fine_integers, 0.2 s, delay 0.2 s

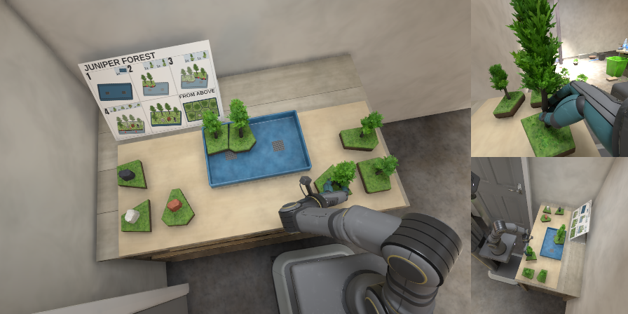R 387 11 120, 73 -33 -60, -41 -91 1, 5, tips 13 31 104, 17 47 106, 3 49 105. Base. Camera 181 282 961, 37 1 -93, -15 -99 -7
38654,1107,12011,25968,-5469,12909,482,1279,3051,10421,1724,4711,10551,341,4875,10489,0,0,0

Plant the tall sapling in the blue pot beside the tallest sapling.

44098,4848,15982,27487,-1925,13649,0,1583,4548,9833,1668,3632,10135,385,4358,10264,-3,4,0
